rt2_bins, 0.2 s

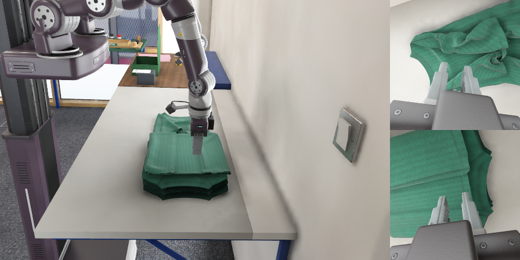R 483 -266 144, -1 11 -99, -1 -99 -11, 24. L 505 213 173, 0 0 -100, -44 -90 0, 25. Base. Camera 411 -1200 632, 6 91 -41, 100 -5 5

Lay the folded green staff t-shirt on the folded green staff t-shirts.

0 128 127 128 128 128 128 189 128 127 128 128 128 128 187 123 141 123
